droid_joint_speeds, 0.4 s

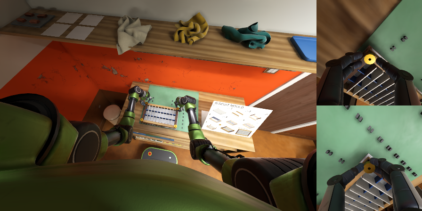R joints -10 11 74 27 -55 134, 563 -98 884, -2 -2 -100, -69 -72 3, 15, tips 0 -20 144, 12 10 146, -12 16 147. L joints 6 11 74 37 -68 111, 566 213 893, -2 0 -100, 59 -81 -1, 31, tips 0 24 145, 12 -24 147, -12 -24 146. Torso joints 803. Base. Camera 99 11 1789, 45 8 -89, 18 -98 0

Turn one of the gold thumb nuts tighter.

[-0.09, -0.01, 0.01, -0.52, 0.13, 0.84, 0.99, 0.000, 0.000, 0.000, 0.000, 0.000, 0.000, 0.000, 0.000, 0.000, -0.21, -0.12, 0.11, -1.09, 0.63, 1.95, 0.75, 0.000, 0.000, 0.000, 0.000, 0.000, 0.000, 0.000, 0.000, 0.000, 0.000, 0.000, 0.000, 0.000]
